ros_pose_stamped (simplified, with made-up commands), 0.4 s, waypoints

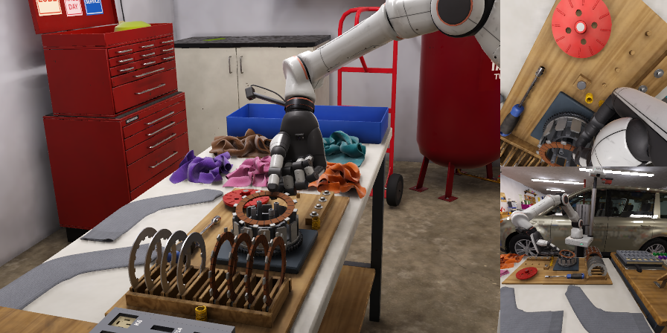R 649 84 119, -33 90 -27, 1 -29 -96, 0, tips 22 58 176, 23 76 178, 9 64 89, -15 61 80, -31 59 72. Base. Camera 11 933 506, 61 -74 -30, -78 -63 -4
pose: {position: {x: 0.6486, y: 0.0835, z: 0.1185}, orientation: {x: -0.791, y: -0.104, z: 0.131, w: 0.588}}
gripper: {position: 0.0000}
thumb: {thumb_x: 0.0215, thumb_y: 0.0580, thumb_z: 0.1756}
index: {index_x: 0.0233, index_y: 0.0761, index_z: 0.1777}
middle: {middle_x: 0.0094, middle_y: 0.0639, middle_z: 0.0893}
ring: {ring_x: -0.0147, ring_y: 0.0608, ring_z: 0.0796}
little: {little_x: -0.0311, little_y: 0.0591, little_z: 0.0724}
base: {forward: 0.0000, left: 0.0000, turn_left: 0.000}

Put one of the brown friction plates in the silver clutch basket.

pose: {position: {x: 0.6483, y: 0.0831, z: 0.1059}, orientation: {x: -0.793, y: -0.103, z: 0.130, w: 0.587}}
gripper: {position: 0.0003}
thumb: {thumb_x: 0.0245, thumb_y: 0.0738, thumb_z: 0.1697}
index: {index_x: 0.0264, index_y: 0.0596, index_z: 0.1708}
ring: {ring_x: -0.0143, ring_y: 0.0606, ring_z: 0.0799}
little: {little_x: -0.0304, little_y: 0.0590, little_z: 0.0724}
base: {forward: 0.0000, left: -0.0001, turn_left: 0.000}
